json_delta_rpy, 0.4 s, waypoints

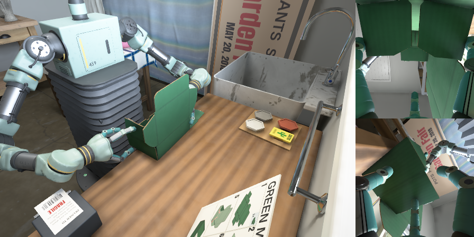R 434 -166 854, 1 97 -22, -45 20 87, 91, tips 0 -53 147, 46 27 147, -47 27 146. L 470 76 864, 3 -97 -26, 84 16 -52, 142, tips 0 94 140, 80 -48 140, -78 -45 142. Base. Camera 931 -494 1362, -49 63 -60, 79 61 0

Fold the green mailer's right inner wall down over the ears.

{"right": {"position": {"x": 1.6, "y": 5.0, "z": 1.7}, "rotation": {"roll": -0.1, "pitch": -0.7, "yaw": 4.0}, "grip": 0.65, "thumb": {"thumb_x": 0.0, "thumb_y": -0.2, "thumb_z": 0.0}, "index": {"index_x": 0.5, "index_y": 0.2, "index_z": 0.0}, "middle": {"middle_x": -1.0, "middle_y": 0.0, "middle_z": 1.0}}, "left": {"position": {"x": -0.1, "y": -0.1, "z": 0.2}, "rotation": {"roll": -0.1, "pitch": -0.1, "yaw": 0.0}, "thumb": {"thumb_x": 0.0, "thumb_y": -2.9, "thumb_z": 0.9}, "index": {"index_x": -2.1, "index_y": 2.2, "index_z": 1.2}, "middle": {"middle_x": -0.1, "middle_y": -0.2, "middle_z": -0.2}}, "base": {"forward": 0.0, "left": 0.1, "turn_left": 0.0}}
